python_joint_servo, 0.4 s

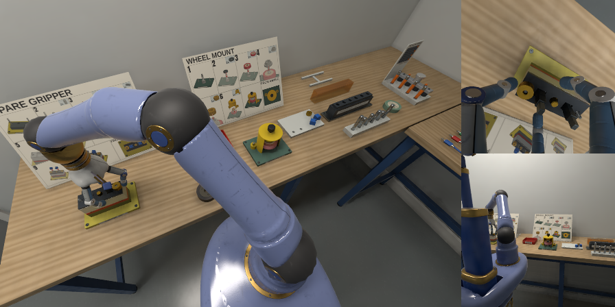R joints -39 38 24 80 -16 66 -36, 372 430 101, -1 -1 -100, -19 98 -1, 73, tips 0 -43 146, 39 23 147, -39 22 147. Torso joints 531. Base. Head -14 54. Camera 11 132 666, 57 -14 -81, -24 -97 0
arm.servo_j([-0.679, 0.665, 0.413, 1.396, -0.273, 1.147, -0.630])
arm.gripper.move(0.073)
arm.move_thumb(0.000, -0.043, 0.146)
arm.move_index(0.039, 0.023, 0.147)
arm.move_middle(-0.039, 0.022, 0.147)
torso.move(0.531)
base.move(0.000, 0.000, 0.000)
head.move(-0.246, 0.943)

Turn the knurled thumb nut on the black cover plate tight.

arm.servo_j([-0.715, 0.723, 0.408, 1.291, -0.284, 1.196, -0.621])
arm.gripper.move(0.074)
arm.move_thumb(0.000, -0.044, 0.147)
base.move(0.000, 0.000, -0.001)
